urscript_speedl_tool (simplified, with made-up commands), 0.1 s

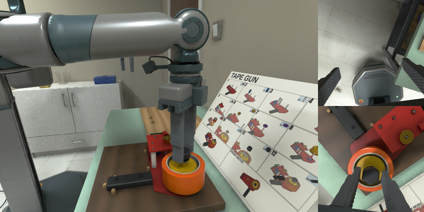R 52 220 340, 0 100 0, 58 0 81, 42. L -227 94 1189, 0 100 0, 60 0 -80, 128. Base. Camera 334, -1 30 95, 100 3 0

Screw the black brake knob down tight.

right: speedl(in_tool([0.000, 0.000, 0.000, 0.00, 0.00, 0.00]), a=5)
right: rq_move(199)
left: speedl(in_tool([0.000, 0.000, 0.000, 0.00, 0.00, 0.00]), a=5)
left: rq_move(0)
set_base([0.000, 0.000, 0.00])
